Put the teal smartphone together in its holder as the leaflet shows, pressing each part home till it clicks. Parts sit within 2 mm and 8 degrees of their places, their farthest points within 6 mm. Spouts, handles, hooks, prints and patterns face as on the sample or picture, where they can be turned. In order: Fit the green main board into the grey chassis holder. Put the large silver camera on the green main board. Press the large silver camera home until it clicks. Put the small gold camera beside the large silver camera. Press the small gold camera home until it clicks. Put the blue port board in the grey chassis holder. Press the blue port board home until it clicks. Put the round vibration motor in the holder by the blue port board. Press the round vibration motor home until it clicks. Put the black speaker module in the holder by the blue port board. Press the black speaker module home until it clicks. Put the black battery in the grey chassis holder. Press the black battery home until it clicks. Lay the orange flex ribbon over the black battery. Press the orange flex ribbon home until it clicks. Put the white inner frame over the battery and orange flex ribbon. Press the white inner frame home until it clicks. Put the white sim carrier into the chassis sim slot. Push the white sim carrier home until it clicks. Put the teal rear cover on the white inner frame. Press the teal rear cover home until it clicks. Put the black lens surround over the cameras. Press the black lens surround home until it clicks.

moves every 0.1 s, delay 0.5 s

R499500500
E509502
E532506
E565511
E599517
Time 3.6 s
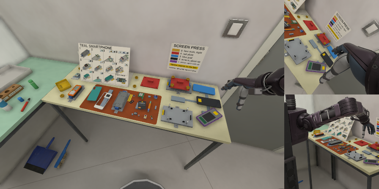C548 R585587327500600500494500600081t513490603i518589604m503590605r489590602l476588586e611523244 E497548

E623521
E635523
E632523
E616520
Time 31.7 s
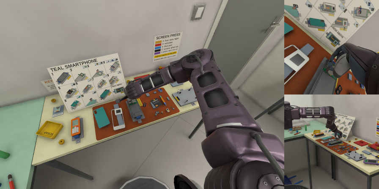C549 R480637360500600500464500593002t515527590i516547592m505536557r492535550l482533546e544555328 E480549

R500501500500503500500
R500503500500506500500
R499505500500505499500
R499505500
R500503500500501500500
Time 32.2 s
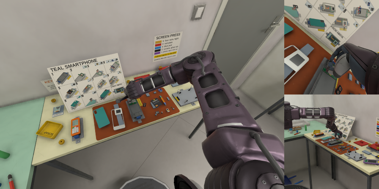C549 R480637360499600500464500593002t515527590i516547592m505536557r492535550l482533546e545556328 E480549

hold
Rt501503500i500497499
hold
Rt500502500i500498499
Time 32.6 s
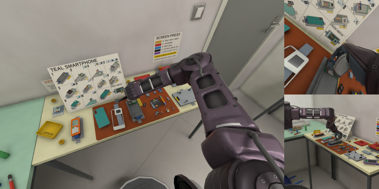C549 R480639361500600500470500595002t515527590i516547591m505536557r492535550l482533546e543558328 E480549

R499500499t500501500i500499500
Rt499499499i500501500
Rt500497499i500504500
R499499499t500494500i500506500
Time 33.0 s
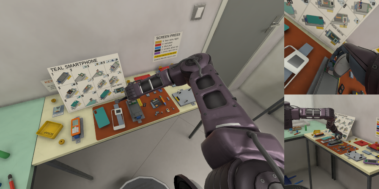C549 R480639361500600500470500595002t515527591i516547591m505536557r492535550l482533546e543558328 E480549

R499496499t499492501i499511500m500500502r500500502l500500501
R500493499t499495500m500500504r500499504l500499503
R500491499m500500504
R500491499m500500503r500499503l500500503
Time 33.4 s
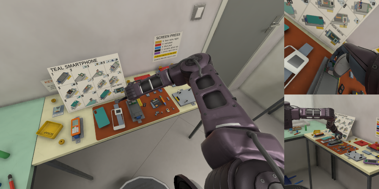C549 R480639361500600500470500595003t515527590i516547591m505536557r492535550l482533546e543558328 E480549

Ri499501500
R499498499m500500501
hold
Rr500500501l501500501
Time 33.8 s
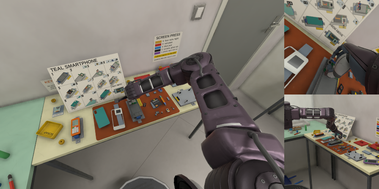C549 R480638361500600500470500595015t514520590i515558591m505536560r492534553l482533547e544558328 E480549

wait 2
R503501493503500500500
R505502488506500501500
R506504487506500502500e507505499
R504506490504500502500e504505499
R501508493502500501500e502507499
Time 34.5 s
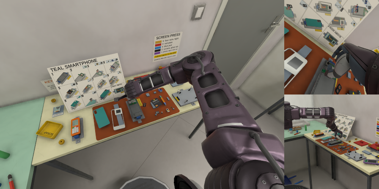C549 R480636361500600500470500595016t514520590i514559591m505536562r492534556l482533550e544556328 E480549

R500510497
R500511499
R500513499
R500512498i499501503
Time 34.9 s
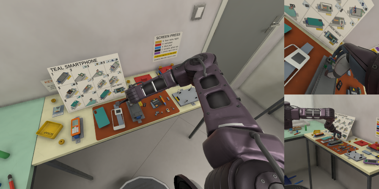C549 R482637358499600506470494595016t514520590i514559591m505536562r492534556l483533550e546558327 E480549

R500511497499500499500t500500501i499502504
Ri499501505
Rt500499502i499502506
hold
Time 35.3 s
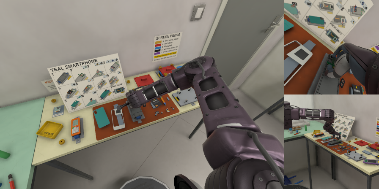C548 R482640357497600508470491595015t514519590i514558589m505536562r492534556l483533550e547561327 E480549

Rt501499502i499502506e505516497
Ri499503506e513529493
Rt501499502i499503507e514534491
Rt501498502e512535489
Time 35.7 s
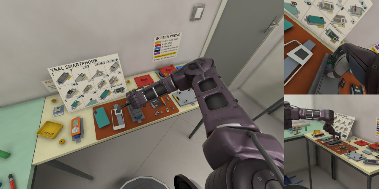C548 R482640357497600509471490595015t514520589i514559588m505536562r492534556l483533550e546562328 E480549

Ri499504506e510537487
Ri499505506e508536486
Rt501499500e506535485
R500513498e504535484
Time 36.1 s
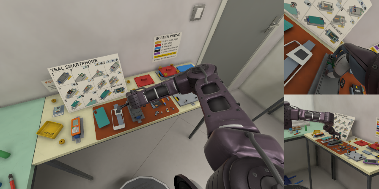C548 R482640358497599510471490595014t514520590i514558590m505536562r492534556l483533550e549566327 E480549

Ri498506506e502535482
Rt500499500e500534481
Rt500502500i499502506e497532481
R500509498t500503499i500500502e497523486
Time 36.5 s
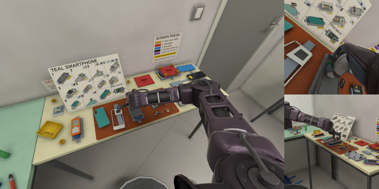C548 R482640358497599510471490595015t514520591i514558591m505536562r492534556l483533550e554579322 E480549

R500503498t499504498i500498500m500500498r500500498l500500498
R508495498498495498500t500503498i501497499m500500497
R520485498498487499500r500500497l500500498
R534484499498478499500t500501500m500500497l500500498
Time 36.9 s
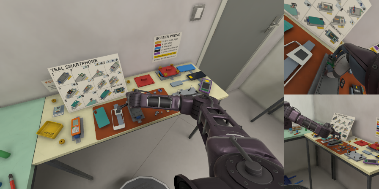C548 R482640358496599510471489595016t515519591i514558591m505536562r492534556l483533550e556591316 E480549

R544492499498470499500t500501500i500499500r500500498l500500498
R549498499498466498500t500499501i500501501m500500503r499500503l500500502
R552499499498466498500t500501500i500498500m500500503r499500502l500500502
R551499499498467499500t500499501i500501501m500500504r500500503l500500503
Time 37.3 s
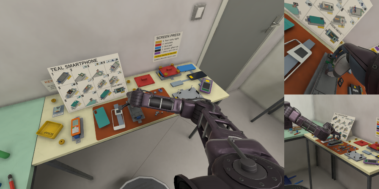C549 R486637356497600508463492592010t514523589i515556591m505536559r492534554l482533548e562593311 E480549

R549499500498468499500t500502500i500498500m500500501r500501500l500500501
R548499500499469498500t500500501i500501501m500500501r500500501
R549499500499467498500t500502499i500498499r500500499l500500499
R547499499499467499500t500500501i499500500r500500501l501500500
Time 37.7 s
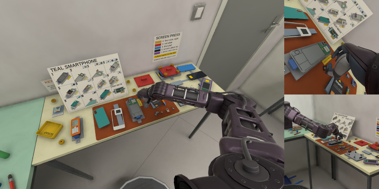C549 R506635356498600503425496567010t515523590i515555591m505536560r492534554l482533549e582580307 E480549

R542499499500470499500t500500501
R532502498500477499500t500500501i500500501l500500501
R519506498500485499500
R508506499500493499500t500500499
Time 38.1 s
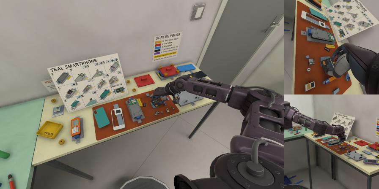C549 R524635356499600501405499532009t515524590i515555592m505536562r492534555l482533550e589573304 E480549

hold
R500501499500499500500
hold
hold
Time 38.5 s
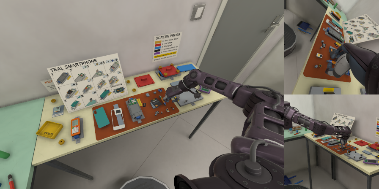C549 R540635356499600501400499495008t515524591i515555592m505536562r492534556l482533550e590573302 E480549

hold
hold
hold
R499505498500502499500
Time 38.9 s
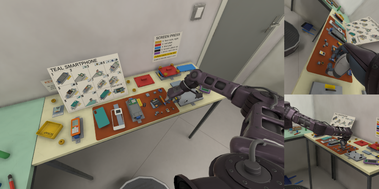C549 R542637356500600501400500490008t514524590i515554592m505536562r492534556l482533550e589574303 E480549

R500512496500503499500
R500518494500503500500
R500521495500503500500
R500517497
R500511498
R499505499
hold
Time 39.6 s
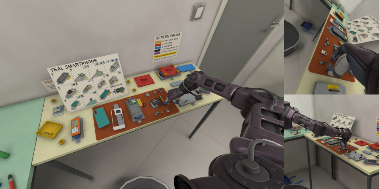C549 R542641355500600500400500494008t514524590i515554592m505536562r492534556l482533550e589575302 E480549

hold
Ri499501501
Ri499502501
R500502499
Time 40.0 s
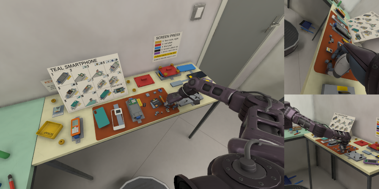C549 R542646354500600500400500495008t514524590i515554591m505536562r492534556l482533550e589577302 E480549

hold
Ri499502502
hold
Rt500499501
Ri499503502
Rt500504501i500497502
Ri500496501
Rt500504500
Ri500495501
Rt500502500i500496501
Ri500496501
Rt500503500i500496500
